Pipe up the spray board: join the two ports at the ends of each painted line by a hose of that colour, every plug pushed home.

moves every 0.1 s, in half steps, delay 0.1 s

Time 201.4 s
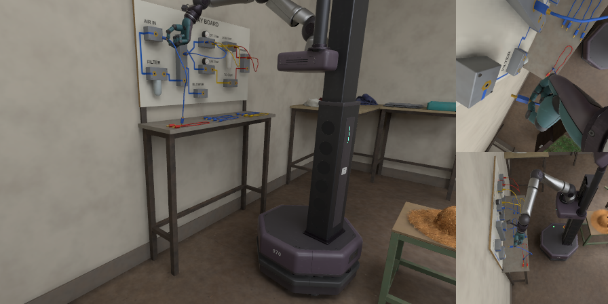C515 R432456576421537452519591538000t517535606i519552608m506545563r490543556l478542551e544391630

R476456523478524497500
R484474516
hold
hold
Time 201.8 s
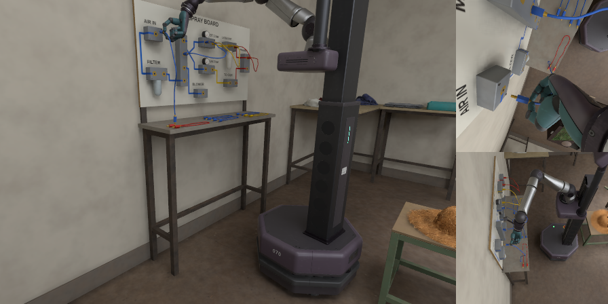C515 R428449580416534458525594525000t517535607i519552608m506545563r490543556l478542551e544392631

R502496499498502501500
R504498499
hold
hold
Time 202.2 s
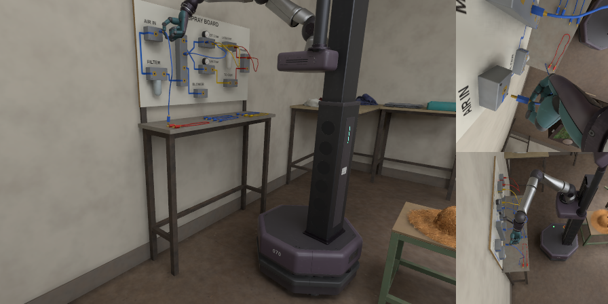C515 R427449580415533458525594523000t517535607i519552608m506545563r490543556l478542551e543392631

hold
hold
hold
hold
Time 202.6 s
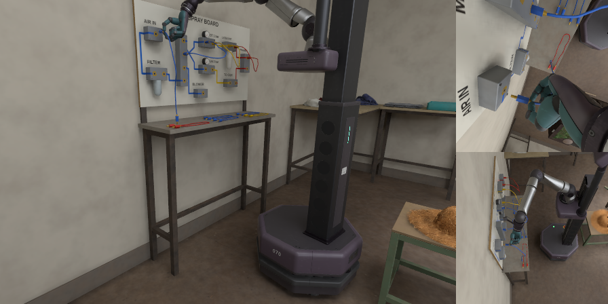C515 R427449580415533458525594523000t517535607i519552608m506545563r490543556l478542551e543392631

hold
hold
hold
R501498504496496495500
